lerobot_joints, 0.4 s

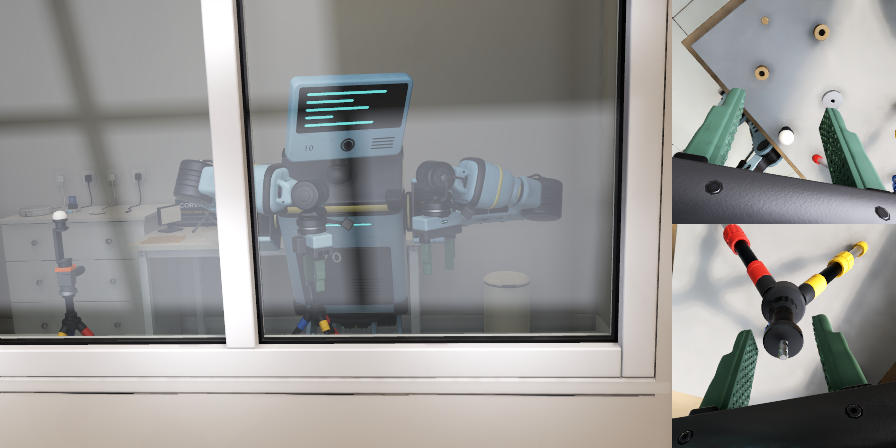R joints 147 17 -101 97 -67 84 133, 475 -27 224, 0 0 -100, 83 55 0, 43. L joints 136 55 -81 118 106 -105 108, 438 255 250, 1 2 -100, 68 -73 0, 58. Torso joints 328. Base. Camera 2051 221 643, -98 -12 -17, -11 99 -4
{"right_j1.pos": 147.5, "right_j2.pos": 16.6, "right_j3.pos": -101.4, "right_j4.pos": 96.9, "right_j5.pos": -66.7, "right_j6.pos": 83.8, "right_j7.pos": 133.2, "right_grip.pos": 39, "left_j1.pos": 135.8, "left_j2.pos": 55.2, "left_j3.pos": -80.7, "left_j4.pos": 117.7, "left_j5.pos": 105.5, "left_j6.pos": -104.6, "left_j7.pos": 107.6, "left_grip.pos": 53, "t1.pos": 328.1, "forward.pos": 0.0, "left.pos": 0.0, "turn_left.pos": 0.0}

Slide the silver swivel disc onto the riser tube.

{"right_j1.pos": 149.4, "right_j2.pos": 18.2, "right_j3.pos": -99.5, "right_j4.pos": 94.6, "right_j5.pos": -64.7, "right_j6.pos": 87.7, "right_j7.pos": 127.5, "right_grip.pos": 40, "left_j1.pos": 129.5, "left_j2.pos": 48.0, "left_j3.pos": -85.8, "left_j4.pos": 119.6, "left_j5.pos": 97.4, "left_j6.pos": -96.2, "left_j7.pos": 114.2, "left_grip.pos": 53, "t1.pos": 323.7, "forward.pos": 0.0, "left.pos": 0.0, "turn_left.pos": 0.0}
